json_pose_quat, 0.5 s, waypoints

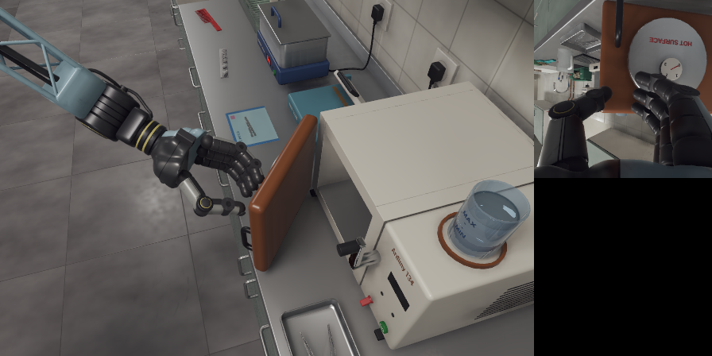R 721 255 204, 71 -54 -46, 60 80 0, 35, tips 0 -30 174, 30 27 177, 0 27 177, -30 28 177. Camera 659 -171 757, 16 62 -77, 96 -28 -2
{"arm": {"position": [0.721, 0.255, 0.204], "rotation": [0.494, 0.272, 0.809, -0.166], "gripper": 0.035, "thumb": [0.000, -0.030, 0.174], "index": [0.030, 0.027, 0.177], "middle": [0.000, 0.027, 0.177], "ring": [-0.030, 0.028, 0.177]}}

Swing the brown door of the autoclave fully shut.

{"arm": {"position": [0.791, 0.173, 0.204], "rotation": [0.506, 0.221, 0.822, -0.136], "gripper": 0.040, "thumb": [0.000, -0.032, 0.176], "index": [0.030, 0.030, 0.178], "middle": [0.000, 0.030, 0.178], "ring": [-0.030, 0.033, 0.178]}}
